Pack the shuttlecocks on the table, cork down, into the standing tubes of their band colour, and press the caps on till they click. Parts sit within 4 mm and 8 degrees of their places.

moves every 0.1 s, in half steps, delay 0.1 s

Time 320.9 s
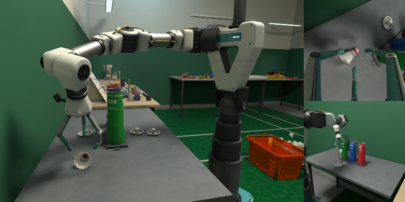C512 R440573416492593536575481564077t500455699i539523699m461523699e474476469

R502570500500506500500t500503500i497498500m503498500
R502550500500504502500t500500501i501501500m499500500
R502534500i501500500m499500500
hold
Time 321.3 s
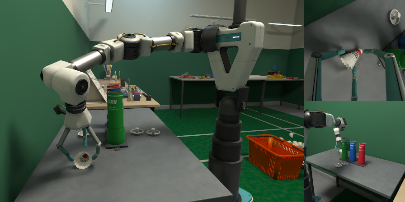C512 R440583416494593537577481561069t500458699i535520699m465520699e477483466

hold
hold
R504498501
hold
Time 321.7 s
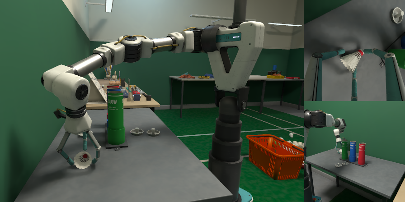C512 R439586416494593537578481560071t500458700i536521699m464521699e478485465

hold
Rt500503499i498499500m502499500
Rt500509499i493496500m507496500
Rt500512499i490494500m510494500
Rt500512500i490494500m510494500
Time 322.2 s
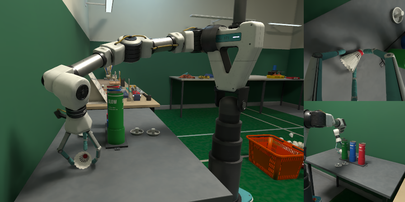C512 R440586416493593537577481560065t500461699i534519699m466520699e478485466

Rt500511500i490494500m510494500
Rt500511500i500501500m510494500
Rt500500499i496498499m503498499
Rt500499499i493496498m503499498
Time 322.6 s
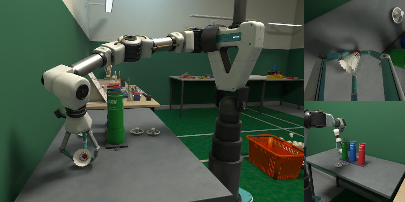C512 R440586416493593537578481560039t500476699i524514700m478513700e478485466

R502496500i494496498
R502482502t500506500i492495499m505497499
R503462504i494496500m506496500
R504434509
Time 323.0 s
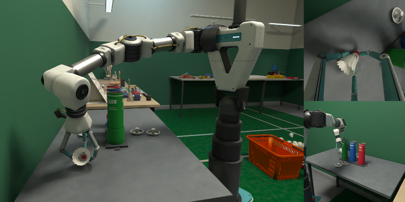C512 R440586416493593537577481560033t500476698i520511698m480512698e478485465

R504408520t500502500i498499500m502499500
R507386533t500503500i497499500m502499500
R505370546e465408567
R506364560m503498500
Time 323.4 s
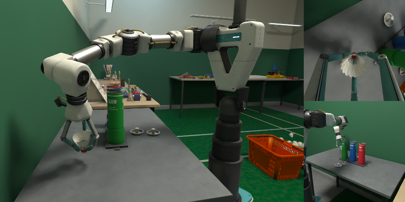C512 R440574418493593537578482560024t500481699i516509698m484509698e474476471

R508364570t500503499i497498499m504497499
R509368580
R510370586
R509374592m504498499
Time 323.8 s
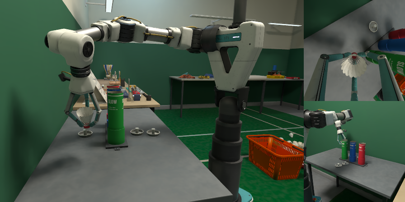C512 R440554428493593537577482561023t500482699i515509698m485509699e468461485

R510378598
R511382602
R512386606
R511392610
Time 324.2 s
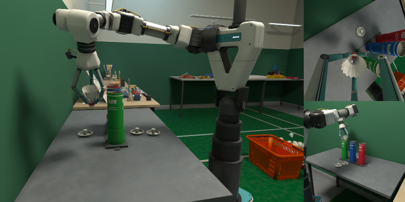C512 R441535443493593537578482561023t500482699i515509698m485509699e466450502

R510398616
R511408622
R513418630500500498500
R513434638491500496500e526496654
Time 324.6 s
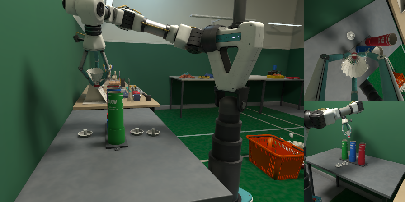C512 R443519460493593536578482561023t500482699i515509698m485509699e467443520

R512448647481500496500e540514682
R512466655470500494500i496497499m505497498
R513484659461500492500t500503500i495497499
R511504659457500491500t500504499m506497498
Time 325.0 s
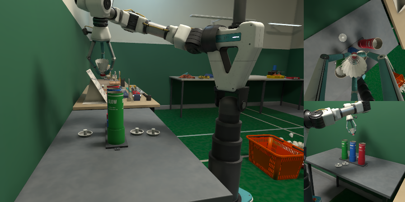C512 R444511482494596529577486562023t500482699i515509698m485509699e473444547

R510520657455502491500
R511538649456502493500
R512550634458502493500t500503500m504497499
R510562608464500493500t500502500i496498499m503497499
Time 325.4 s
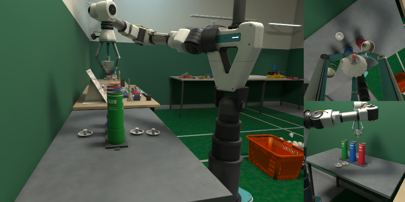C512 R446513504499600505577498564022t500482699i515508699m486509698e487461577

R509566580473500496500
R506564550483500497500i496499499
R506554527
R504536511
